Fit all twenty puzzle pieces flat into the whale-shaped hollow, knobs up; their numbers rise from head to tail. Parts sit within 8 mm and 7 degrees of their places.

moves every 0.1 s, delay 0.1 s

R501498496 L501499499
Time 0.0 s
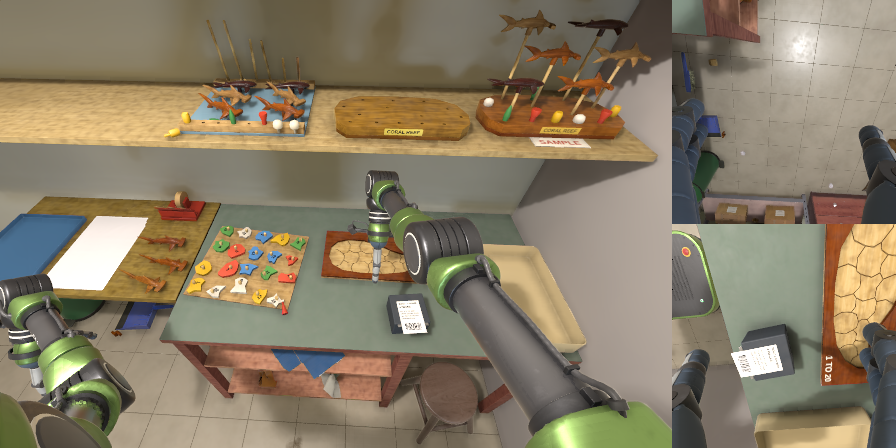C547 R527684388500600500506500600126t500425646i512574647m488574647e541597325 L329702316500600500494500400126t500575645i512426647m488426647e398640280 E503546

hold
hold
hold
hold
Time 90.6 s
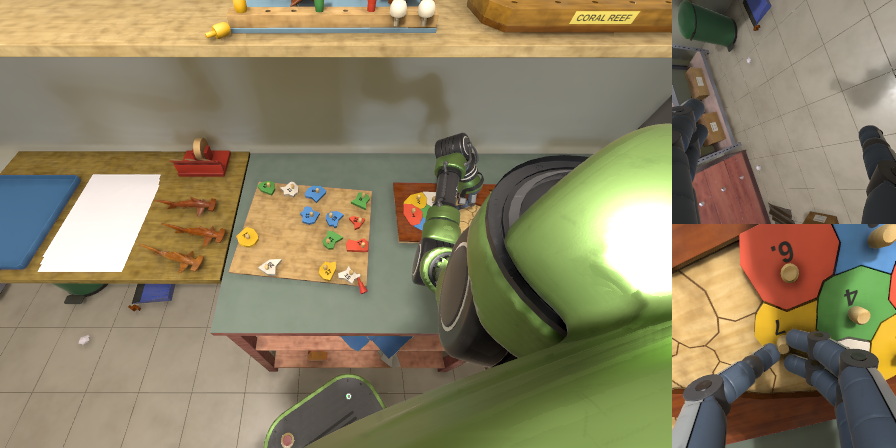C557 R593695397500600500404500527004t500487646i512511648m488507646e552644318 L366705194457579543568560458126t500575645i512426647m488426647e454658216 E468556

Rt500498500i500502500m500502500
Rt500497500i500503500m500503500
R500500499500499500500t500496500i500504500m500505500
R500498499t500493500i500509500m500510501
R500489499t500493500i500509500m500511501
R499479499i500507499m500509501
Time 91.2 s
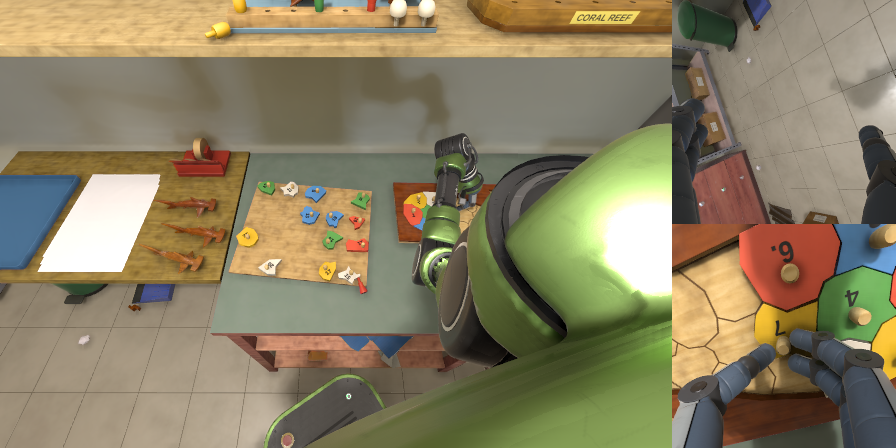C557 R592696396500600500404500527016t500481646i512517648m488514646e552644318 L366705194457579543568560458126t500575645i512426647m488426647e454658216 E468556

R491473501500498500500
R480472503500496500500i500501499m500503500
R463476506500492500500
R447480509500489500500
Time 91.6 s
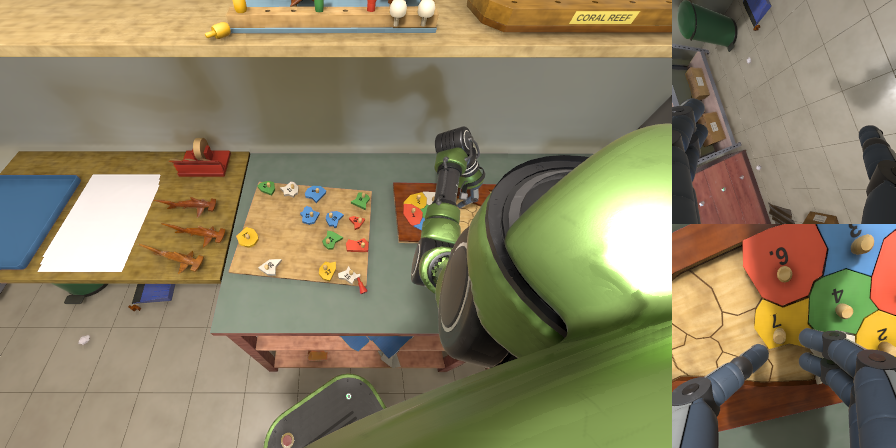C557 R589688397500600500403500524026t500478646i512521647m488521647e550644318 L366705194457579543568560458126t500575645i512426647m488426647e454658216 E468556

R432485512500485500500
R422489514500483500500
R415493515500481500500
R413496516500481501500
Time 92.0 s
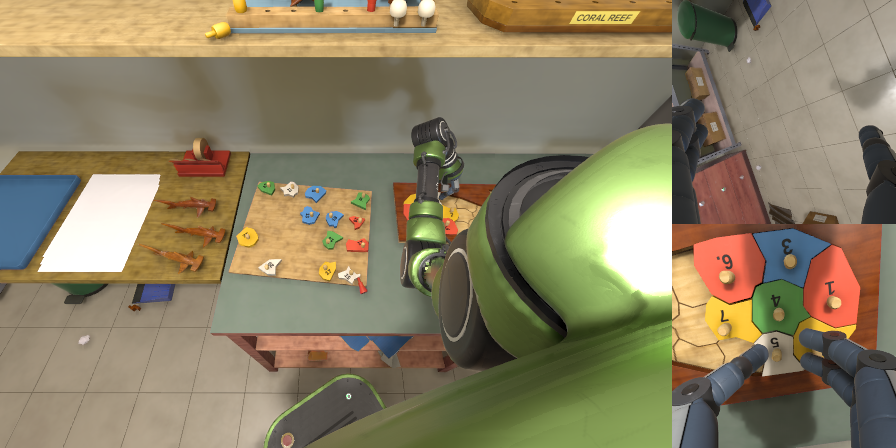C557 R569684401501600500400501509026t500478646i512521646m488521647e542645318 L366705194457579543568560458126t500575645i512426647m488426647e454658216 E468556

R412498516500480501500
R411498516500481501500
R411499516500481500500
R411498516500481500500
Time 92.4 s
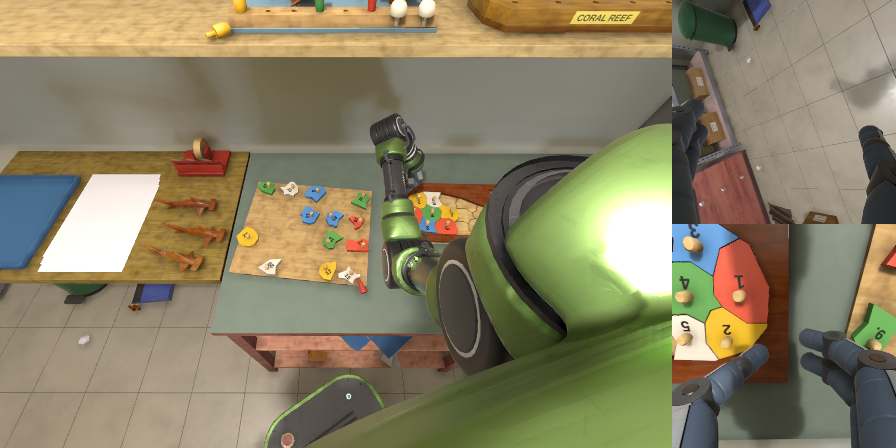C557 R542683406501600500401501489026t500478646i512521646m488521647e532643320 L366705194457579543568560458126t500575645i512426647m488426647e455658216 E468556

R411499516500481501500
R411500516500482501500
R412504516500483501500
R413508516501484501500
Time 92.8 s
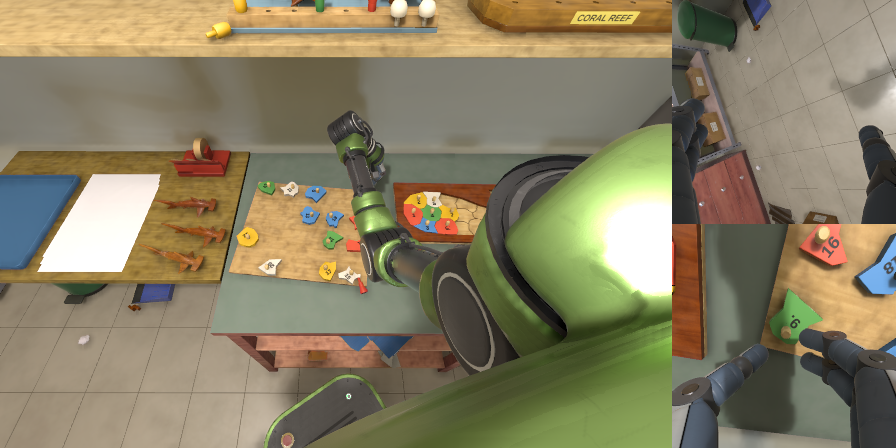C557 R515683411501600500405501470026t500478646i512521646m488521647e521638325 L366705194457579543568560458126t500575645i512426647m488426647e455658216 E468556

R418512514501485501500
R426515513501486501500
R441514510501489500500
R458512507500493500500
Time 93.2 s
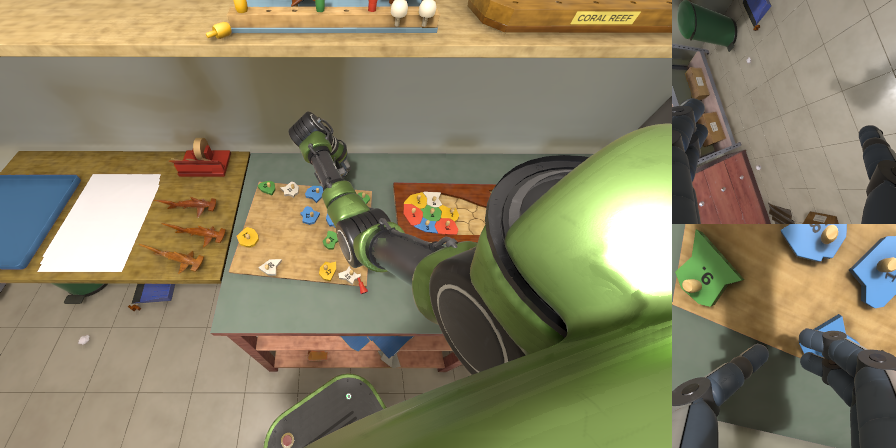C557 R488688417501600500412501453026t500478646i512521646m488521647e510630330 L366705193457579543568560458126t500575645i512426647m488426647e455658216 E468556

R475507503500496500500
R488503501500498501500
hold
hold
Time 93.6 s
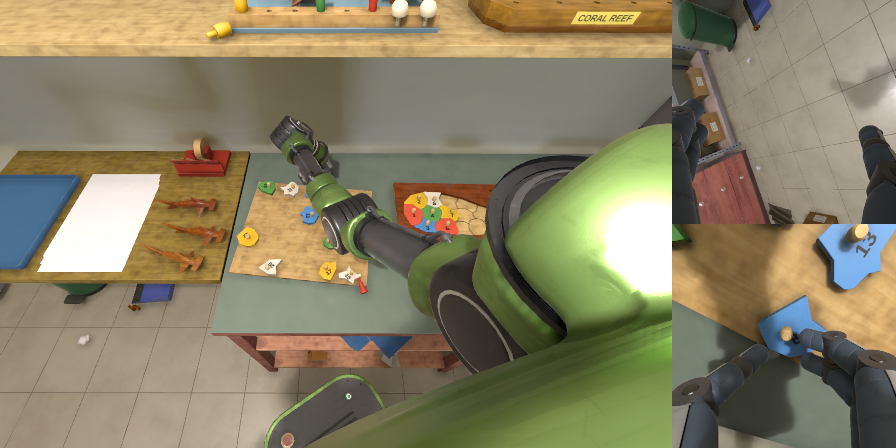C557 R482690417501600500413500450026t500478646i512521646m488521647e506626332 L366705193457579543568560458126t500575645i512426647m488426647e455658216 E468556

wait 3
R501500500
R502500500
hold
hold
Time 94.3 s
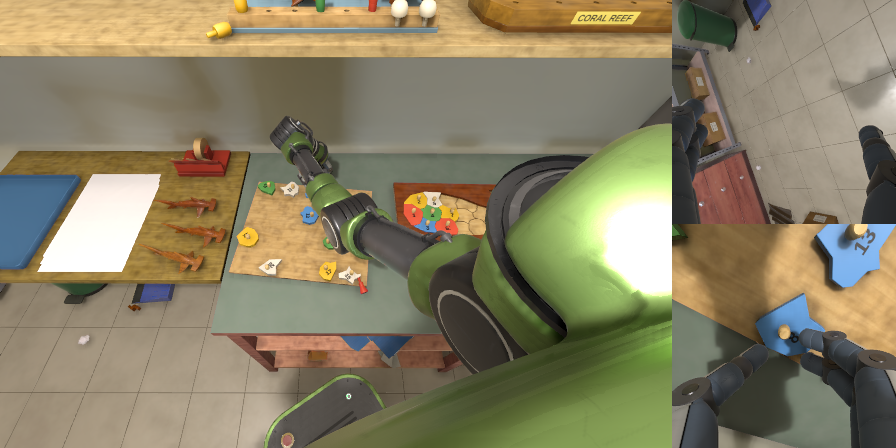C557 R482690418500600500413500450026t500478646i512521646m488521647e506626333 L366705193457579543568560458126t500575645i512426647m488426647e455658216 E468556

hold
R501504498t500505500i500496500m500496500
R501510498t500506500i500495500m500495500
R501514497t500506500m500495500
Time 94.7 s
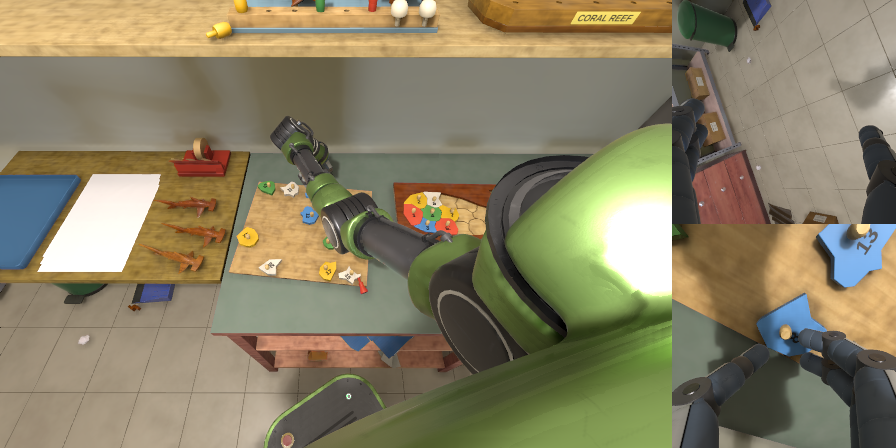C557 R482691418500600500413500450020t500481646i512519646m488519647e506626333 L366705193457579543568560458126t500575645i512426647m488426647e455658216 E468556

R501514498t500506500i500495500m500495500
R501512499t500506500i500495500m500495500
R501509499t500506500i500495500m500495500
Rt500506500i500495500m500495500
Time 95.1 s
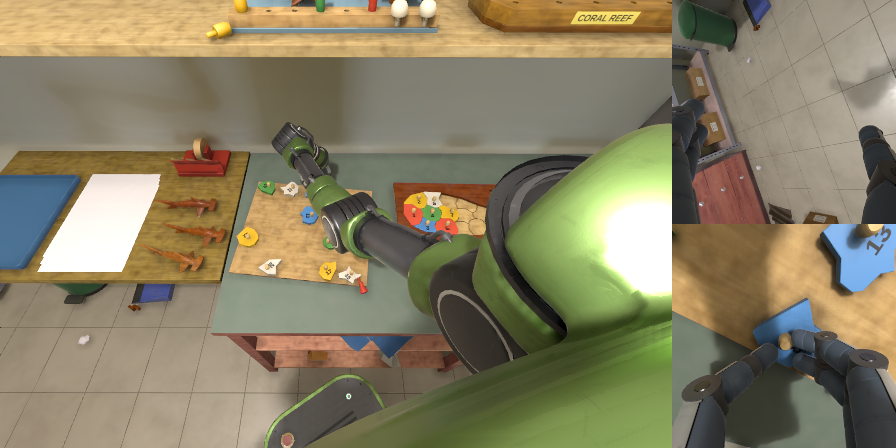C557 R482696417500600500413500450008t500488646i512513647m488513647e506626333 L366705193457579543568560458126t500575645i512426647m488426647e455658216 E468556

Rt500504500i500495500m500495500
Rt500500499i500500499m500495500
Ri500500499m500495500
Rt500503499i500498499m500499500
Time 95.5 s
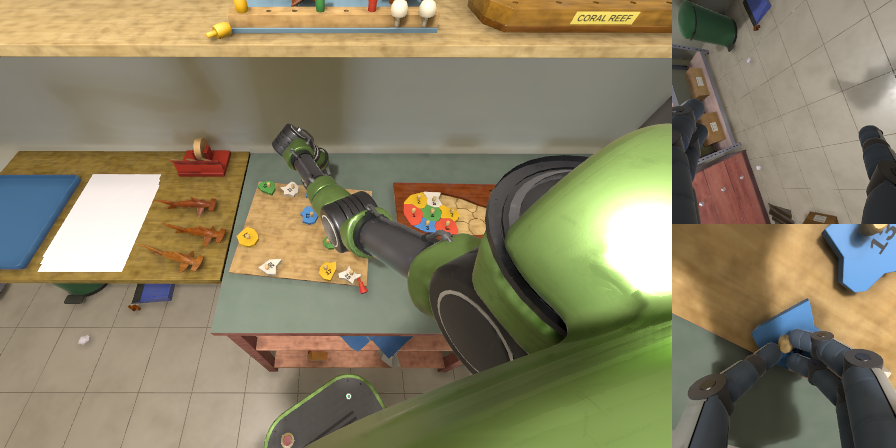C557 R482696417500600500413500450004t500489646i512513646m488507647e506625333 L366705193457579543568560458126t500575645i512426647m488426647e455658216 E468556

Rt500506499i500496500m500499499
Rt500505499
Ri500496499
R501498499
R501490499
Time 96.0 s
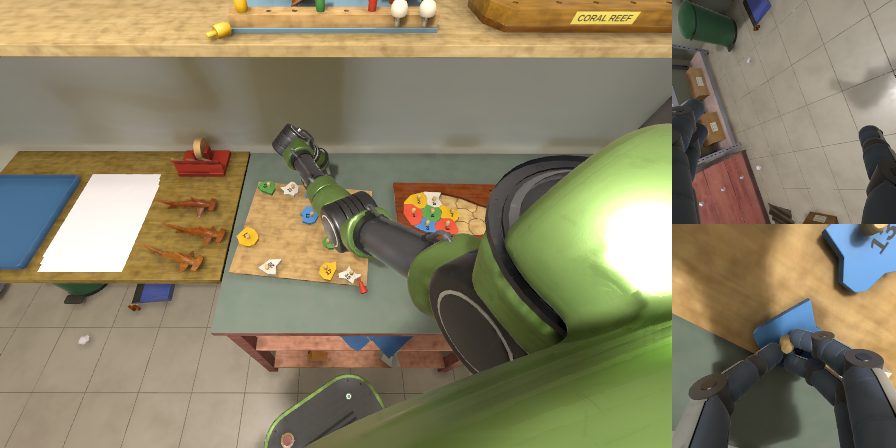C557 R482696417500600500413500450002t500491646i512513647m488507646e506626333 L366705193457579543568560458126t500575645i512426647m488426647e455658216 E468556

R501480499
R503470499501502500500
R507465498501506500500
R517468498500515500500
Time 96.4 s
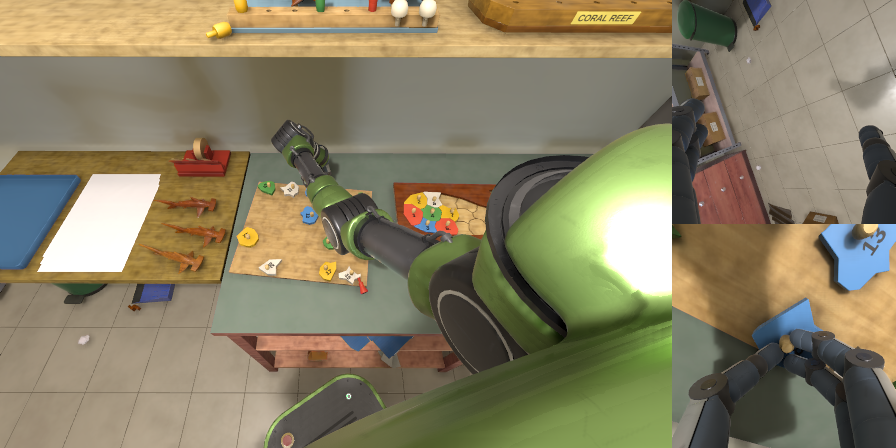C557 R482691417500600500413500451002t500491646i512514647m488507646e507627332 L366705193457579543568560458126t500575645i512426647m488426647e455658216 E468556

R528474497500525500500
R539481496499537500500
R546485495501544500500
R550487495508543503500
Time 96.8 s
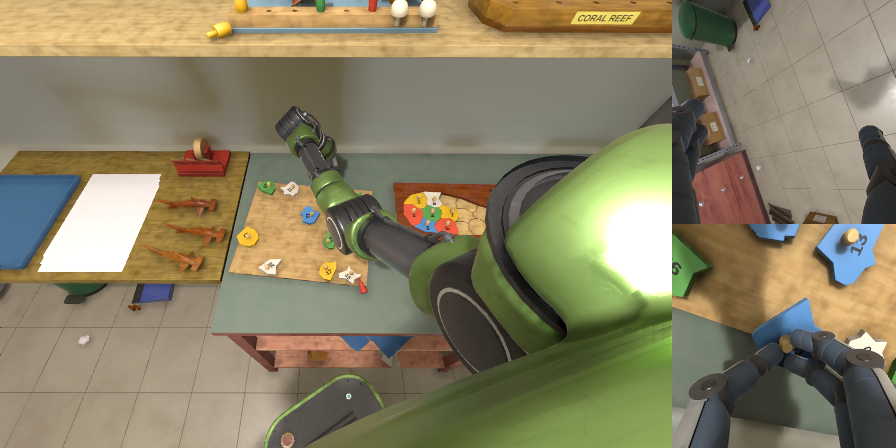C557 R490683417500600500403500476002t500491646i512514647m488507646e510627334 L366705193457579543568560458126t500575645i512426647m488426647e455658216 E468556

R550489493517539506500
R553491491527538511500
R555491489533539515500
R555491489534543519500
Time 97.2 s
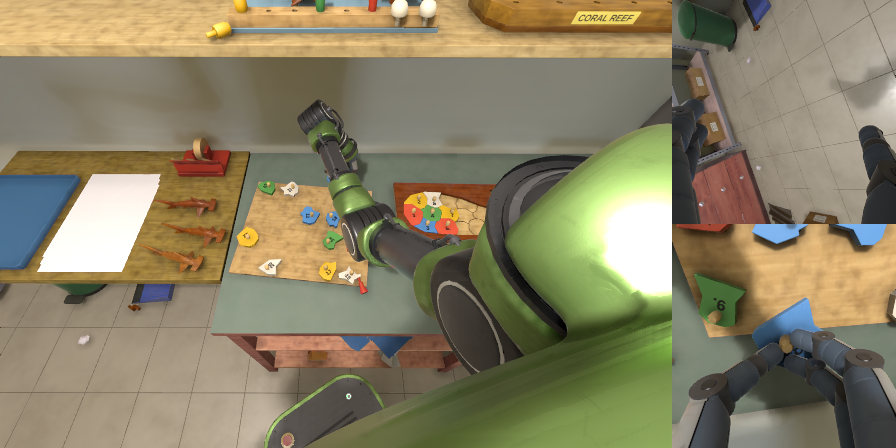C557 R506680415496598519402492518002t500491646i512514647m488507646e521638325 L366705193457579543568560458126t500575645i512426647m488426647e455658216 E468556

R552492490532546523500
R546493492527549527500
R541494493523551530500
R537495494517551533500
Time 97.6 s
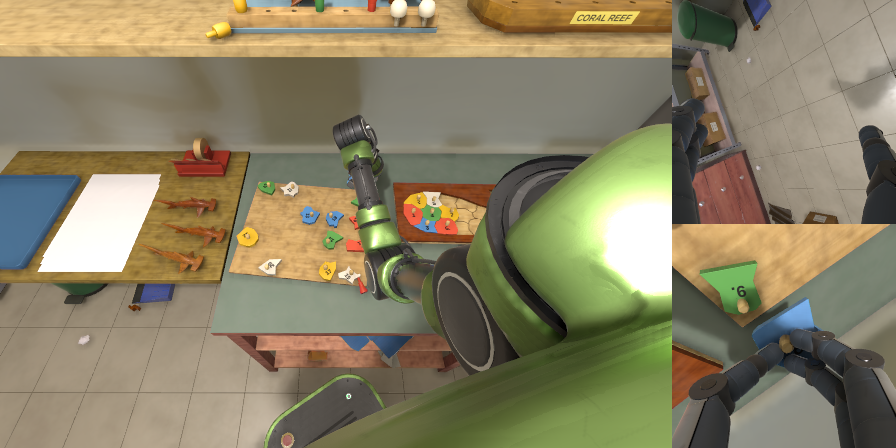C557 R521677414491584554426458553002t500491646i512514647m488507646e531648311 L366705194457579543568560458126t500575645i512426647m488426647e455658216 E468556

R534496494513552535500
R532497495508552536500
R530498495503552537500
R530499496498551537500
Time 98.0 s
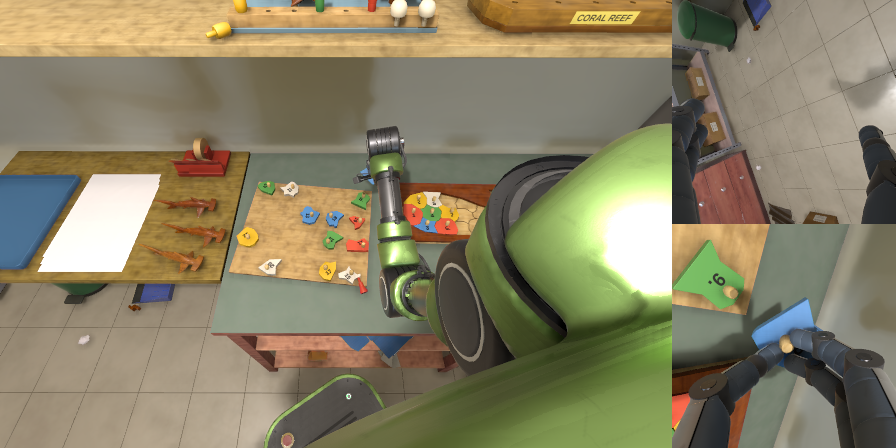C557 R532676413498573569491431572002t500491646i512514647m488507646e537651306 L366705194457579543568560458126t500575645i512426647m488426647e455658216 E468556

R530500497494551537500
R532501497489551536500
R533502498485551534500
R537503497480551532500
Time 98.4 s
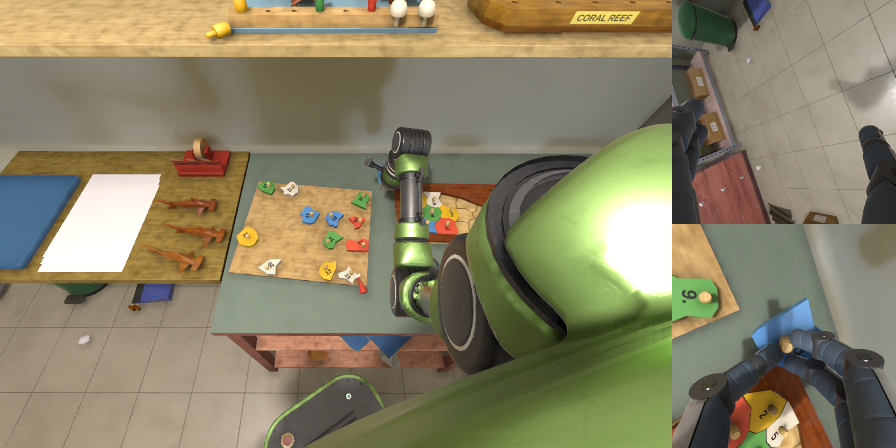C557 R542676412505579561554446565002t500491646i512514647m488507646e542650308 L366705194457579543568560458126t500575645i512426647m488426647e455658216 E468556

R540503497477551530500
R546503497473551526500
R551504497469551521500
R557505498464549516500
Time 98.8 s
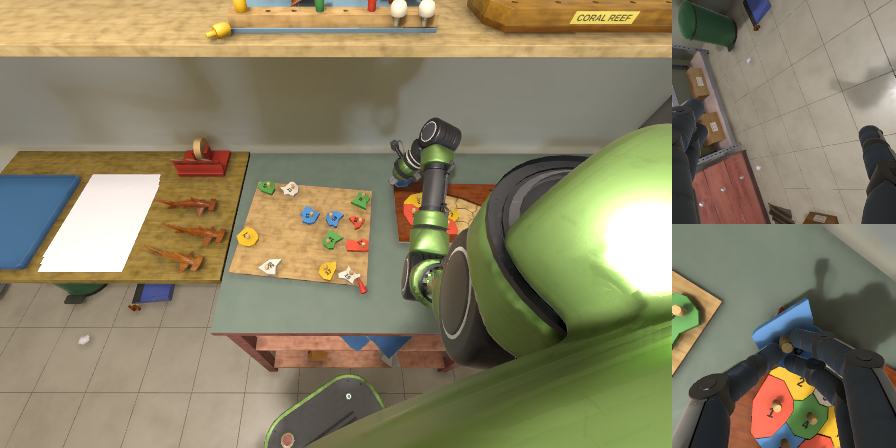C557 R555678411506594535593482533002t500491646i512514647m488507646e549645317 L366705194457579543568560458126t500575645i512426647m488426647e455658216 E468556

R561506497463549512500
R561506496473551509500
R559506494485554505500
R554507493494554502500
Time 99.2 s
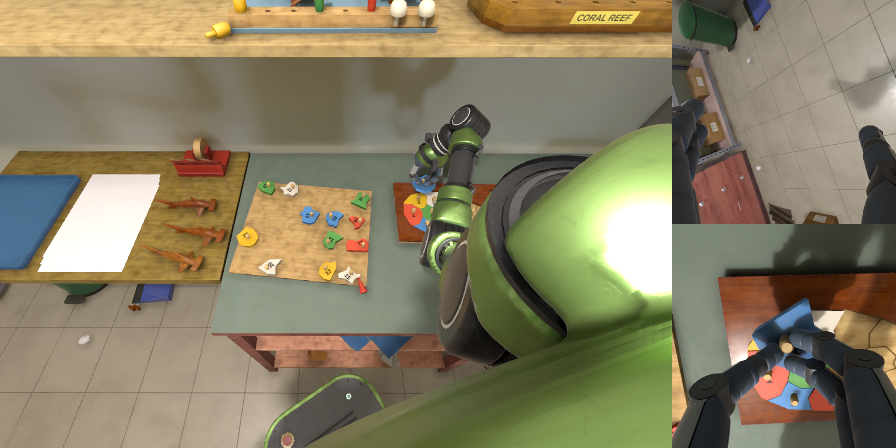C557 R571681410503600502600497491002t500491646i512514647m488507646e559636326 L366705193457579543568560458126t500575645i512426647m488426647e454658216 E468556

R549508493499551500500
R542511494501543499500
R535515496501534498500
R523520497501522498500
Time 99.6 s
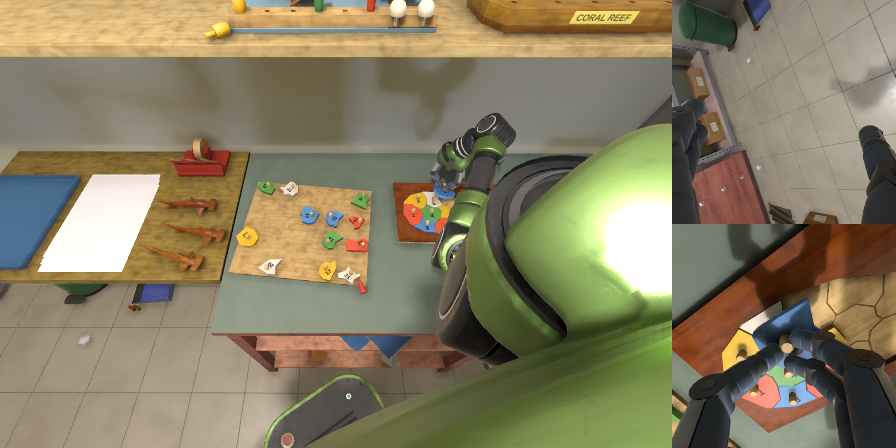C557 R587684409502600497579497439002t500491646i512514647m488507646e563639322 L366705194457579543568560458126t500575645i512426647m488426647e454658216 E468556

R513522498501512499500
R505517498
R502510499
hold
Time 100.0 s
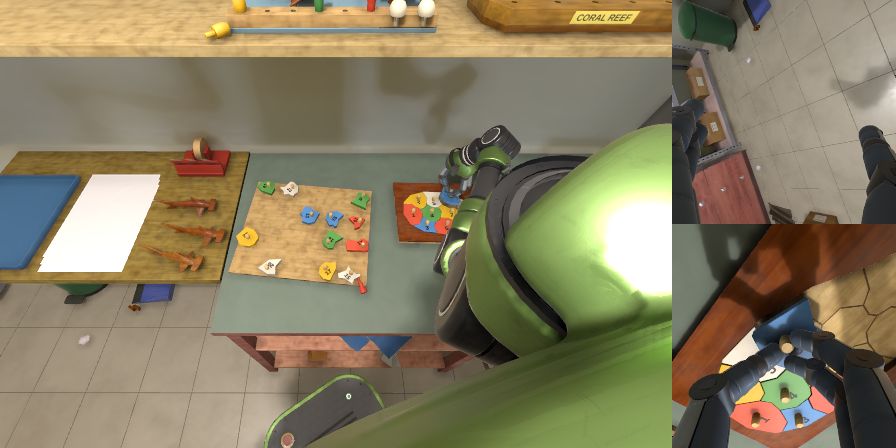C557 R591690408503600498572496431002t500491646i512514647m488507646e564639320 L366705194457579543568560458126t500575645i512426647m488426647e454658216 E468556

hold
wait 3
R499498498
R498498498
hold
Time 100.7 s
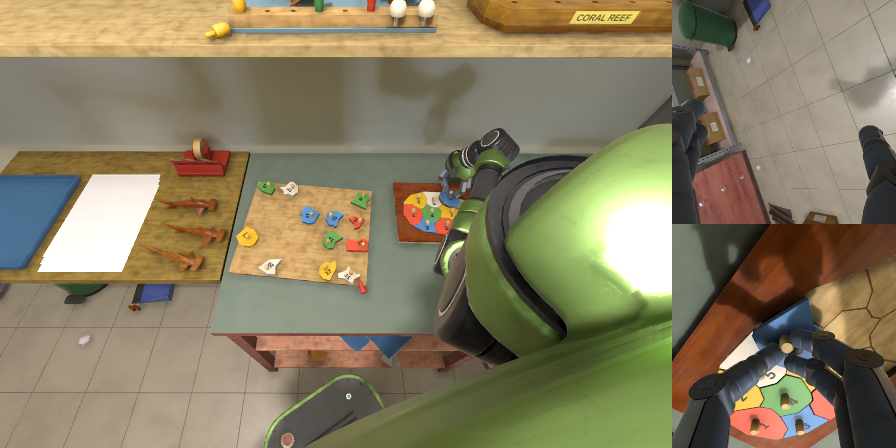C557 R591691408503600498572496431002t500491646i512514647m488507646e563640320 L366705194457579543568560458126t500575645i512426647m488426647e454658216 E468556

hold
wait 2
R500499499500500499500
R499500499499500497500
R499502499499500496500
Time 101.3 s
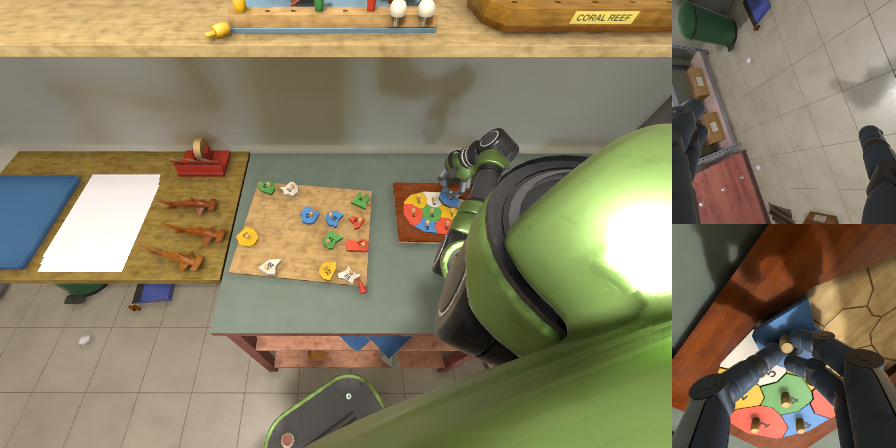C557 R590691408503600498572496431002t500491646i512514647m488507646e563640320 L366705194457579543568560458126t500575645i512426647m488426647e454658216 E468556

R499504499
R499505499
R499506499
R499506499
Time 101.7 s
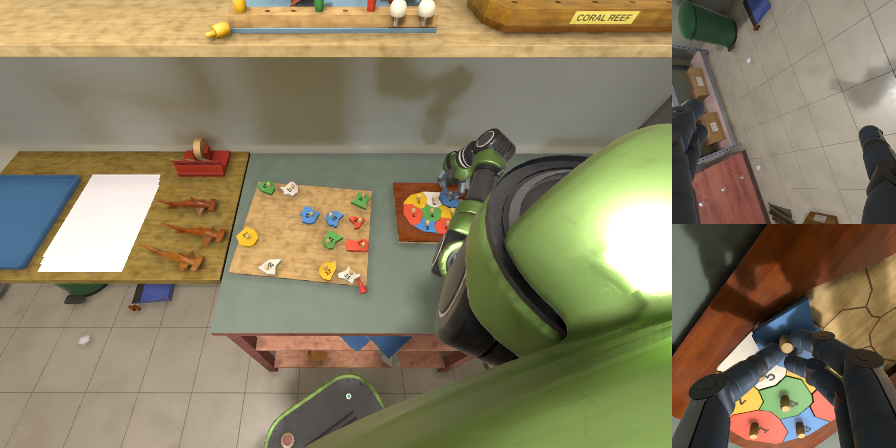C557 R590692408506600497572493431002t500491646i512514647m488507646e562640320 L366705194457579543568560458126t500575645i512426647m488426647e454658216 E468556

R500506499501499500500
R500506499
R500506499
R500505499501499502500
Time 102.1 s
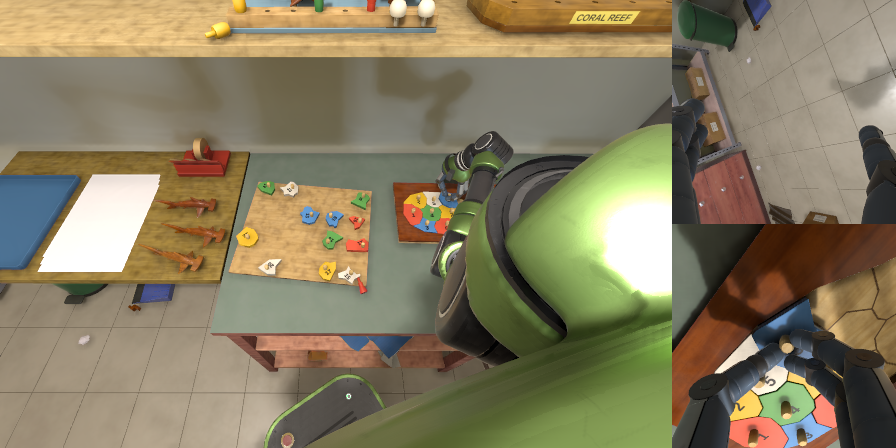C557 R590694408507600497572493431002t500491646i512514647m488507646e562640320 L366705194457579543568560458126t500575645i512426647m488426647e454658216 E468556

R501503499502500505500
R501500499503500507500
hold
hold
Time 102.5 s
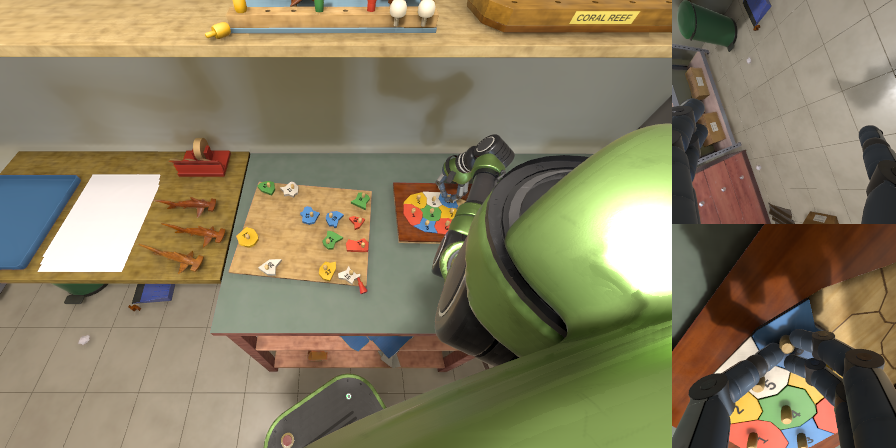C557 R590696408502600499573498431002t500491646i512514647m488507646e564640319 L366705194457579543568560458126t500575645i512426647m488426647e454658216 E468556

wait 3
Rt500501500i500497499
Rt500499500i500499500
Rt500498500i500502500m500502500
Rt500497500i500503500m500503500
R500500498500499500500t500496500i500504500m500505500
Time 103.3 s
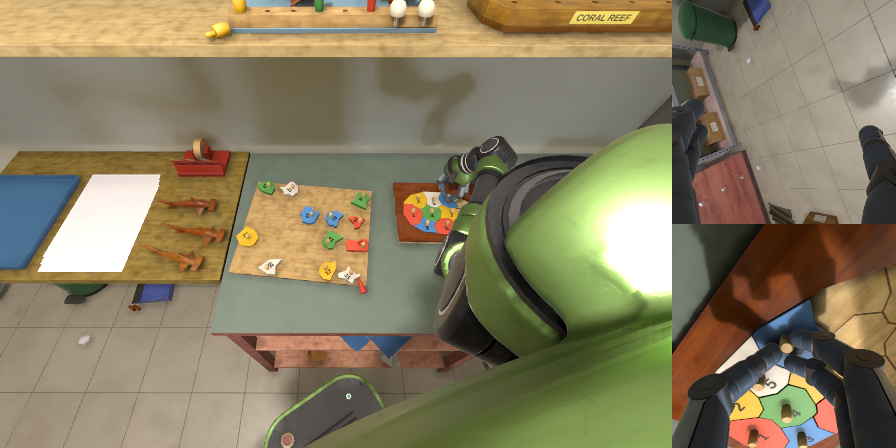C557 R590696408500600500573500431005t500489646i512515647m488508646e564640319 L366705194457579543568560458126t500575645i512426647m488426647e454658216 E468556

R500498498t500491500i500507500m500509501
R500489498t500490500i500507500m500511501
R498480499i500504499m500509500
R491473499500501500500m500506500
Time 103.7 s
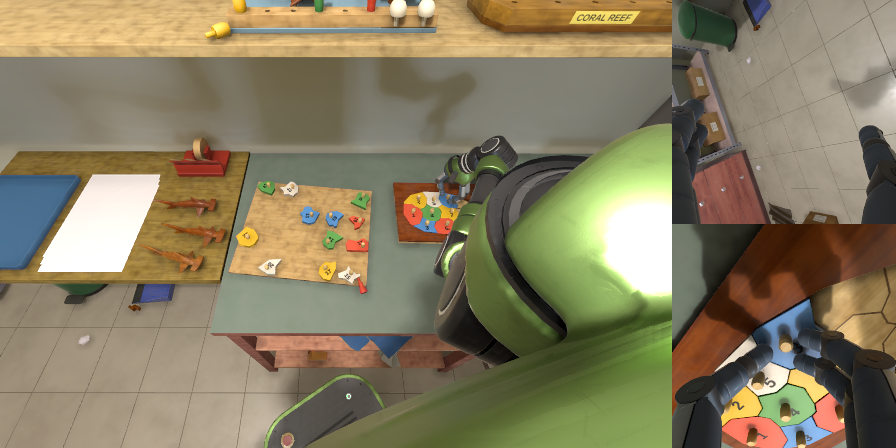C557 R590694408500600500573500432023t500479646i512522647m488518647e564640319 L366705194457579543568560458126t500575645i512426647m488426647e454658216 E468556

R480471500500502500500
R463475500500504500500
R447479501500506500500
R431485502500509500500
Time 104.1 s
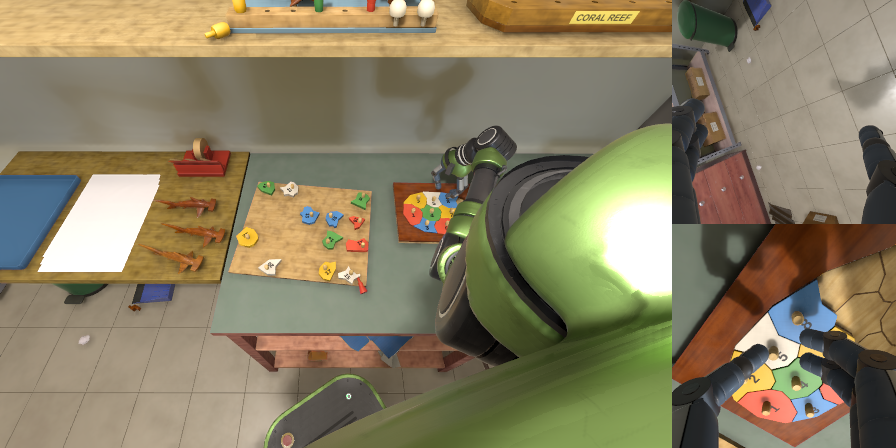C557 R582686409500600500571500430026t500478646i512522646m488521646e559642318 L366705194457579543568560458126t500575645i512426647m488426647e454658216 E468556

R421489502500512500500
R414493502500514500500
R411496502500516501500
R410502502500516501500
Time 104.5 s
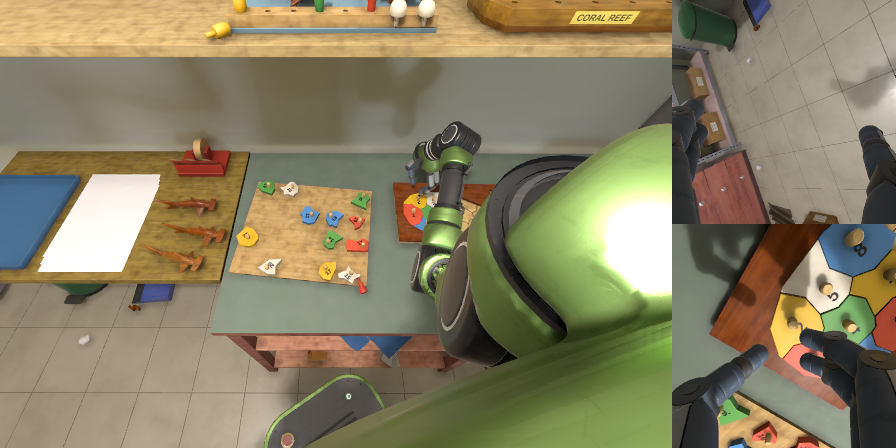C557 R557683410501600499561499421026t500478646i512522646m488521646e549647314 L366705194457579543568560458126t500575645i512426647m488426647e455658216 E468556

R411507502501515501500
R417512502501513500500
R425515501501510500500
R440515501500507500500
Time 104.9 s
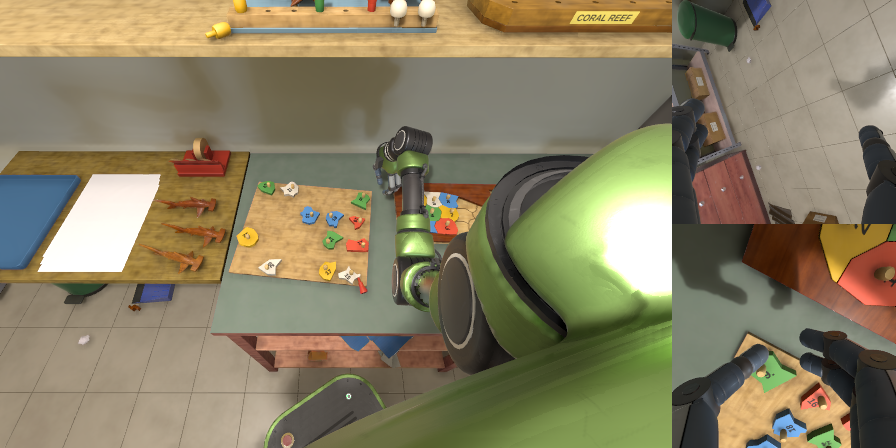C557 R531686411500600500549500413026t500478646i512522646m488521646e539649311 L366705194457579543568560458126t500575645i512426647m488426647e455658216 E468556

R456513500
R474508500
R487504499501501501500
hold
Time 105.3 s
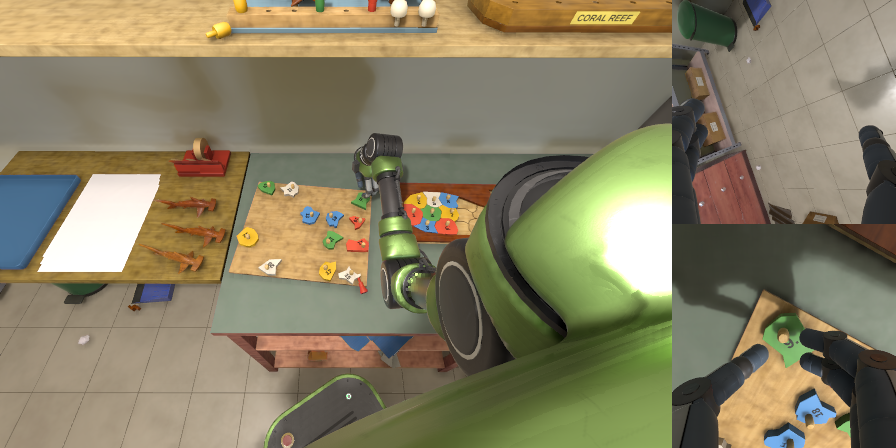C557 R520690411500600500545499411026t500478646i512522646m488521646e535649311 L366705194457579543568560458126t500575645i512426647m488426647e455658216 E468556

hold
R500499499500500500500
hold
R500500500t500505499i500496500m500496500
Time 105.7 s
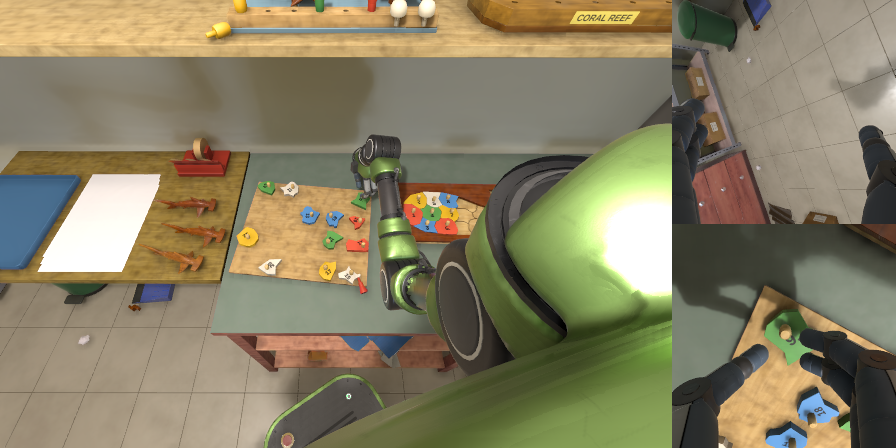C557 R519690411500600500545500411026t500478646i512522646m488521646e535649310 L366705194457579543568560458126t500575645i512426647m488426647e455658216 E468556

R501504500t500506499i500495500
R501510500t500506500m500495500
R501513499t500505500i500495500m500495500
R501515499t500504500i500495500m500495500
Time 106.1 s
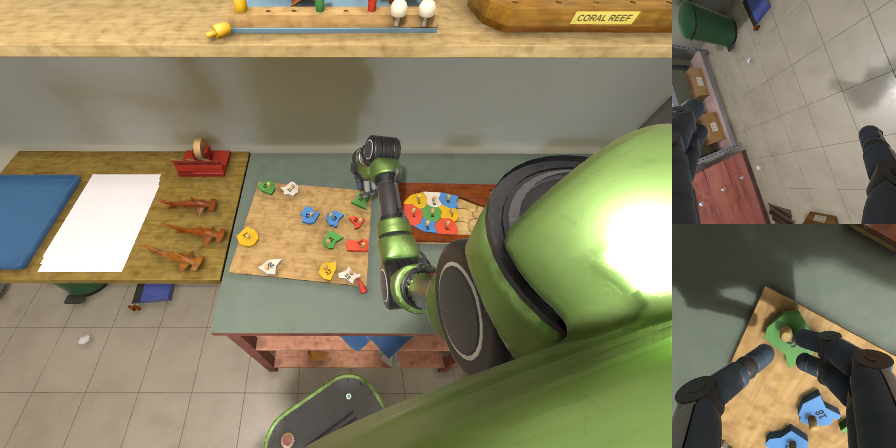C557 R519692411500600500545500411015t500484646i512517646m488516646e535649310 L366705194457579543568560458126t500575645i512426647m488426647e455658216 E468556

R501512499t500505500i500495500m500495500
R501509499t500505500i500495500m500495500
Rt500505500i500495500m500495500
Rt500501500i500500501m500495500
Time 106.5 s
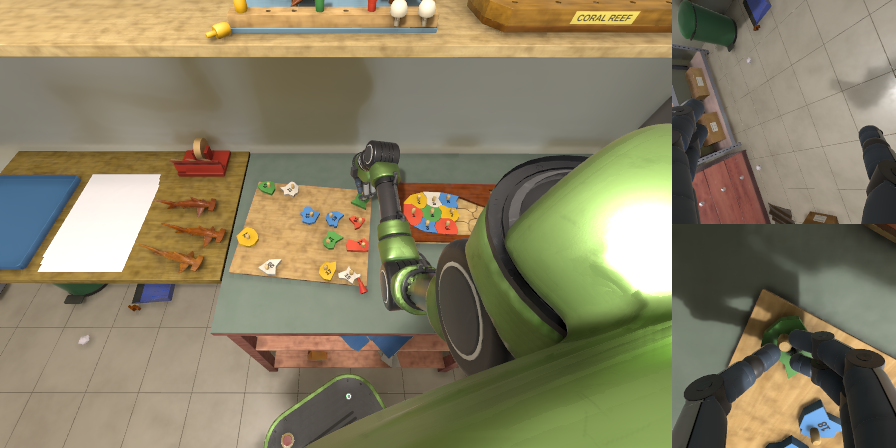C557 R520696411500600500545500411005t500489646i512512647m488510647e535649310 L366705194457579543568560458126t500575645i512426647m488426647e455658216 E468556

Rt500499500i500501500m500495500
Rt500501499i500498499m500498500
Rt500504498i500495498m500499499
R500500500t500504499i500496499
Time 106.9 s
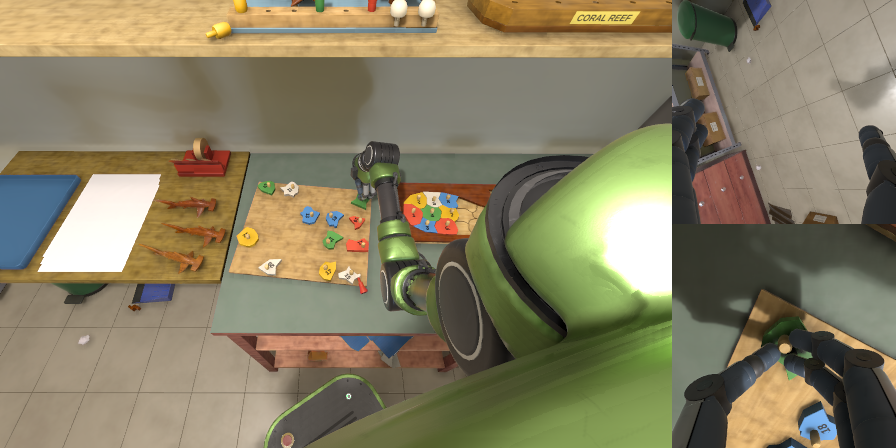C557 R520696411500600500545500411003t500489645i512513647m488506646e535649310 L366705194457579543568560458126t500575645i512426647m488426647e455658216 E468556

hold
Rm500501500
R500498499
R500489499
R501479499
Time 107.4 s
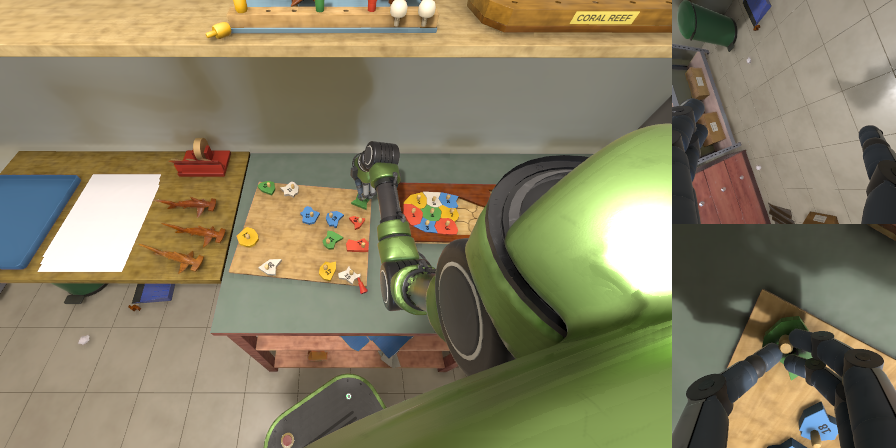C557 R520696411500600500545500411003t500490646i512513647m488507646e535649310 L366705194457579543568560458126t500575645i512426647m488426647e455658216 E468556

R503469498
R507465497
R520468492500498500500
R535474487499495499500
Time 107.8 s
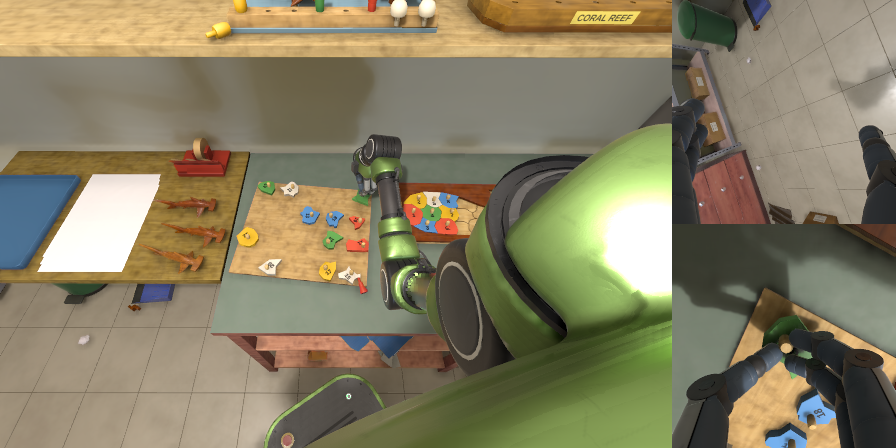C557 R521687411500600500545500411003t500490645i512513647m488507646e536649310 L366705194457579543568560458126t500575645i512426647m488426647e455658216 E468556

R554482480499491499500
R568486475499488499500
R578491471499485499500
R583493469499482499500
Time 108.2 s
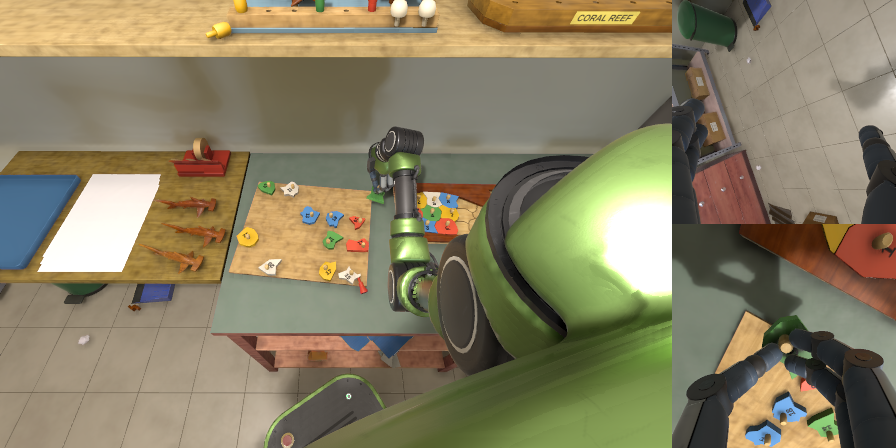C557 R540681404501600499555499416003t500490645i512513647m488507646e542650307 L366705194457579543568560458126t500575645i512426647m488426647e455658216 E468556

R585497468499480499500
R586498468499480499500
R587500468499480499500
R586501468498482499500
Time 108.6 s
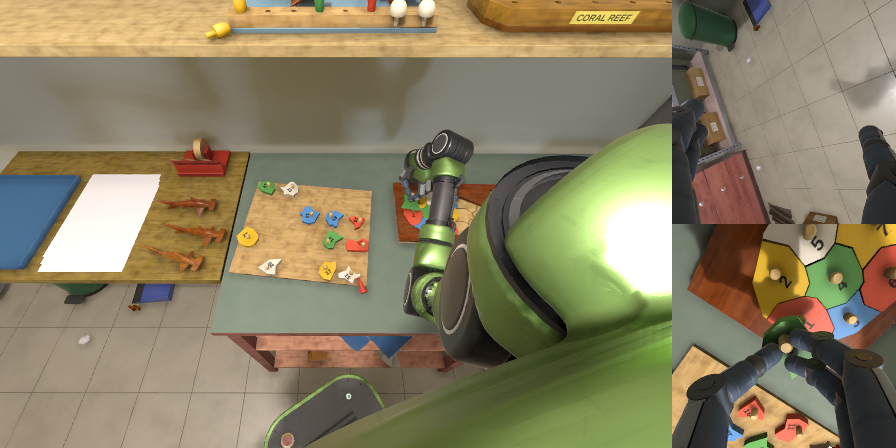C557 R562681396502600499569498428003t500490645i512513647m488507646e550651305 L366705194457579543568560458126t500575645i512426647m488426647e454658216 E468556

R583504469498484498500
R576507471498487498500
R563512476499491499500
R549516481499494499500
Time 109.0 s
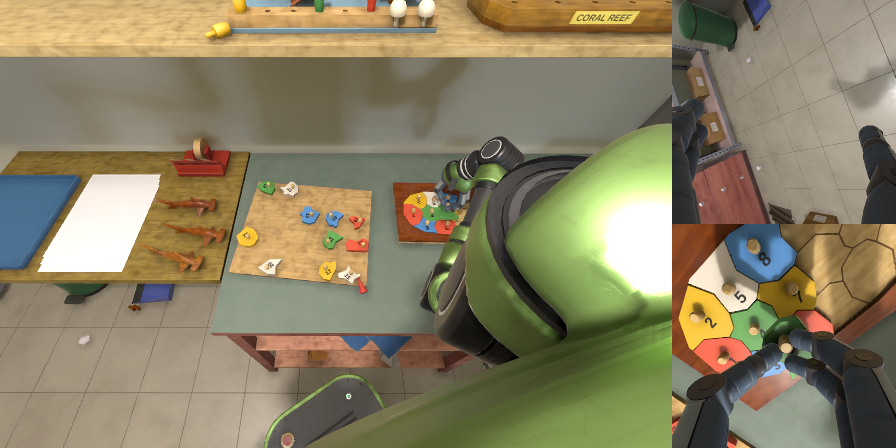C557 R587682387504600498580496440003t500490645i512513647m488507646e559649305 L366705194457579543568560458126t500575645i512426647m488426647e454658216 E468556

R531521487
R517522493
R506517496
hold
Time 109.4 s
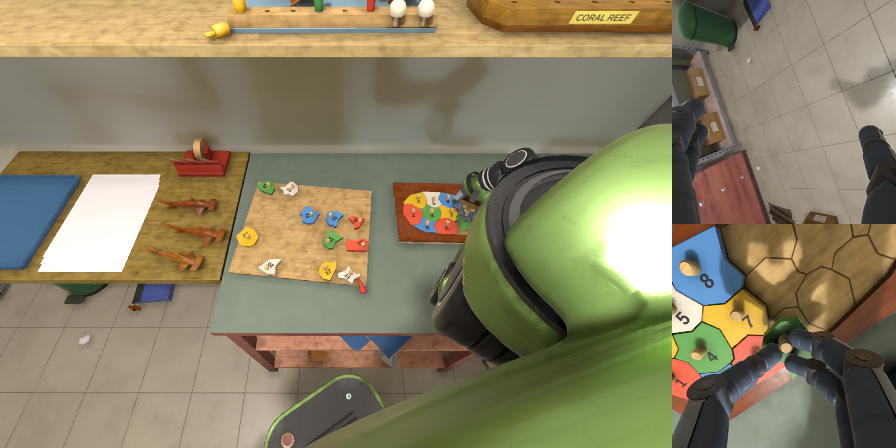C557 R597689383504600497582495443003t500490645i512513647m488507646e562648305 L366705194457579543568560458126t500575645i512426647m488426647e454658216 E468556

hold
R500501499
hold
hold
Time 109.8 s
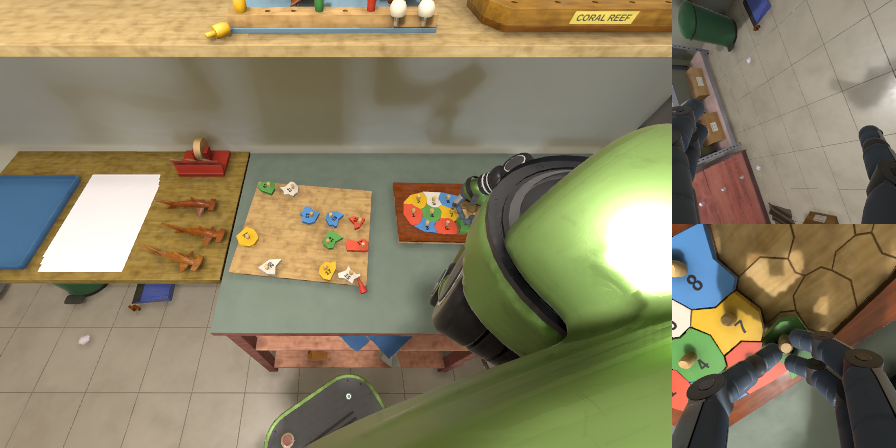C557 R598691383505600497582494443003t500490645i512513647m488507646e562649304 L366705194457579543568560458126t500575645i512426647m488426647e454658216 E468556

R500499499500501500500
R499500500499504499500
R499501500498506499500
R499503500498506499500
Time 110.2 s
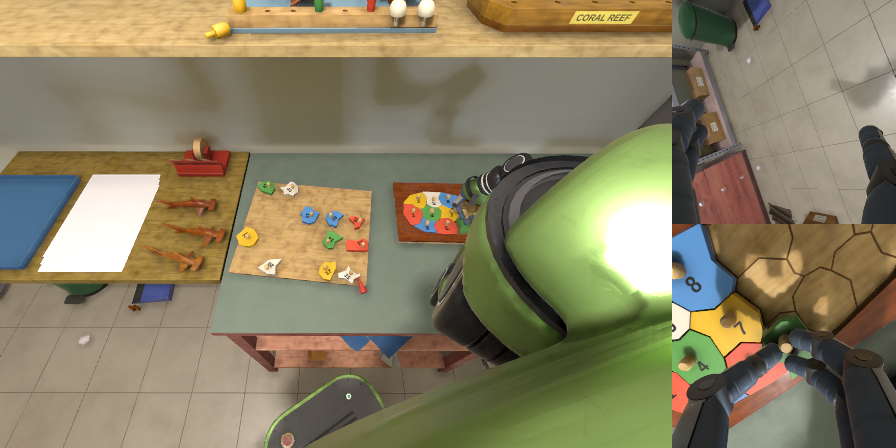C557 R598691383505600496580493440003t500490645i512513647m488507646e562649304 L366705194457579543568560458126t500575645i512426647m488426647e454658216 E468556

R500505500
R500506499
R500506499
R500506499i500495498
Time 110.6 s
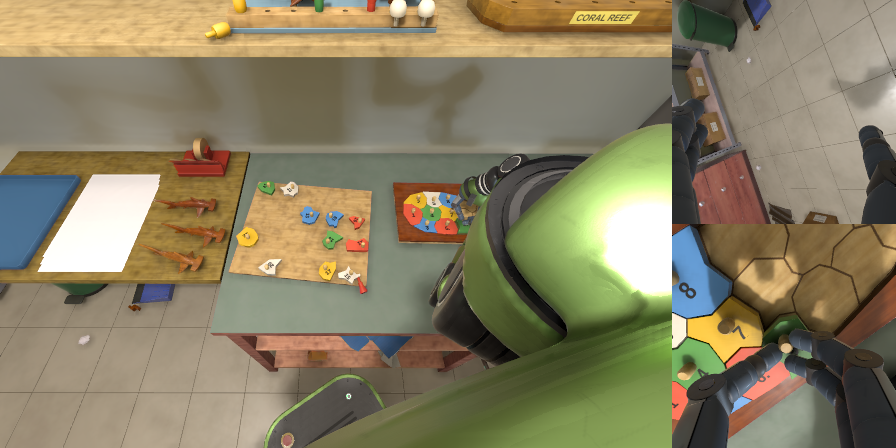C557 R598693383505600495578492438003t500490645i512513647m488507646e561649304 L366705194457579543568560458126t500575645i512426647m488426647e454658216 E468556

R499506498
R499507498501499500500
R499506498
R500504498503499503500
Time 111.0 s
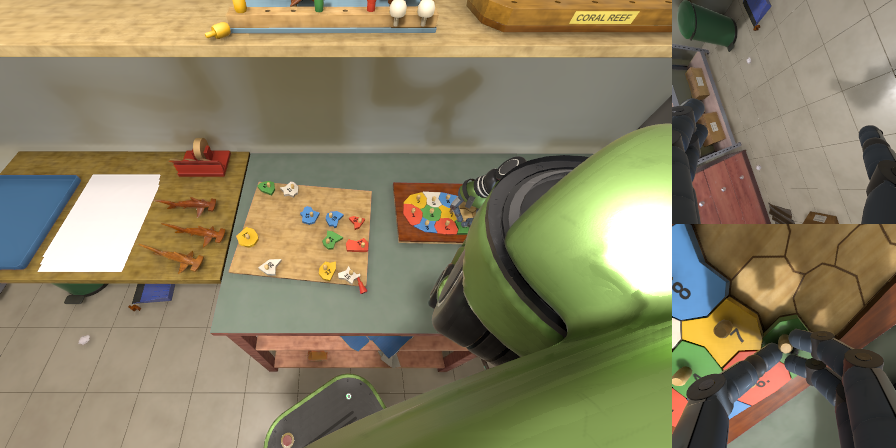C557 R597695383505600495579493439003t500490646i512513647m488507646e561649304 L366705194457579543568560458126t500575645i512426647m488426647e454658216 E468556

R501502498506500506500
hold
R501500498504500504500
hold
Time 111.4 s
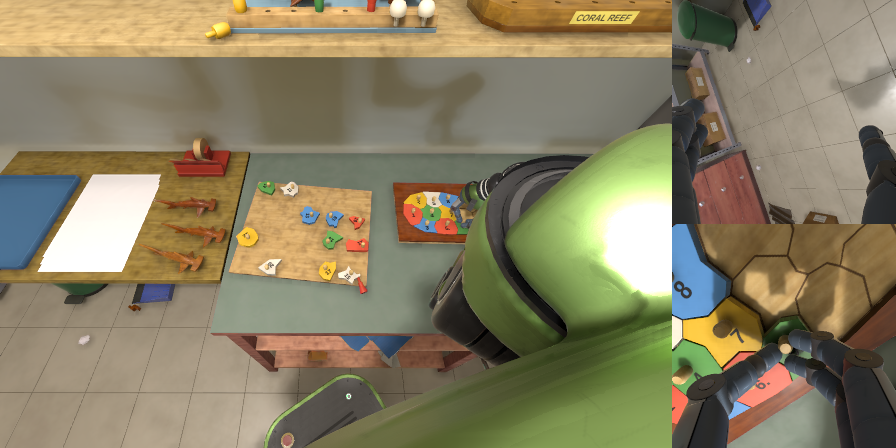C556 R598696383501600500579500439003t500490646i512512647m488507646e562649303 L366705194457579543568560458126t500575645i512426647m488426647e454658216 E468556

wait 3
R500500499t500501500i500498499
Rt500501500i500499500
Rt500498500i500502500m500502500
Rt500497500i500503500m500503500
Rt500496500i500504500m500505500
